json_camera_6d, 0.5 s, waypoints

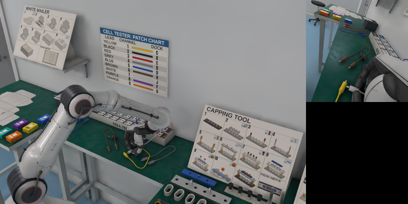R -106 250 1568, -19 91 36, -57 -40 72, 0, tips 24 52 154, 27 79 156, 9 62 98, -14 57 88, -30 57 79. Base. Camera 983, -1 -87 -49
{"arm": {"position": [-0.106, 0.250, 1.568], "rotation": [-0.799, 0.071, -0.597, -0.571, -0.399, 0.717], "gripper": 0.000, "thumb": [0.024, 0.052, 0.154], "index": [0.027, 0.079, 0.156], "middle": [0.009, 0.062, 0.098], "ring": [-0.014, 0.057, 0.088], "little": [-0.030, 0.057, 0.079]}, "base": [0.000, 0.000, 0.000]}

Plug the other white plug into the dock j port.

{"arm": {"position": [-0.106, 0.221, 1.552], "rotation": [-0.799, 0.072, -0.596, -0.571, -0.399, 0.717], "gripper": 0.000, "thumb": [0.025, 0.056, 0.153], "index": [0.026, 0.076, 0.155], "middle": [0.009, 0.062, 0.092], "ring": [-0.014, 0.058, 0.081], "little": [-0.030, 0.059, 0.074]}, "base": [0.000, 0.000, 0.000]}
